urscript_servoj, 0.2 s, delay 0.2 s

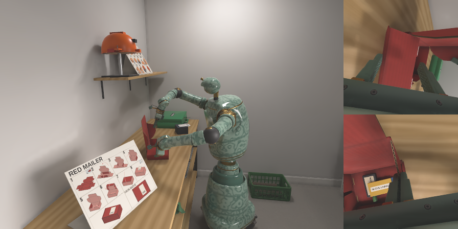R joints 128 19 -110 91 -115 88 48, 599 -79 191, 38 -6 -92, -6 -100 4, 3. L joints 99 59 -102 93 -50 42 -6, 591 198 96, 29 -78 -55, -8 -59 80, 72. Torso joints 228. Base. Camera 579 1559 668, -7 -97 -23, -100 8 -3
servoj([2.2308, 0.3320, -1.9119, 1.5940, -2.0049, 1.5438, 0.8400]) # right
rq_move(249) # right
servoj([1.7344, 1.0275, -1.7862, 1.6207, -0.8709, 0.7374, -0.1094]) # left
rq_move(87) # left
set_torso([0.228])
set_base([0.000, 0.000, 0.0000])

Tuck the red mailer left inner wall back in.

servoj([2.2304, 0.3120, -1.9257, 1.5705, -1.9931, 1.5616, 0.8053]) # right
rq_move(255) # right
servoj([1.7312, 0.9909, -1.7995, 1.6084, -0.8857, 0.7039, -0.0758]) # left
set_base([0.000, 0.000, 0.0001])
